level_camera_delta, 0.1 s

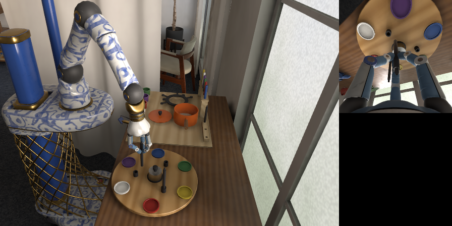R -79 683 775, 11 99 -7, 88 -7 46, 5, tips 0 -11 146, 12 7 146, -7 4 145. Base. Camera 840, 3 54 84, 100 -5 0

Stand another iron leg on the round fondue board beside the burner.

R486504483500500500496t501516491i480486486m516492489 B500500500
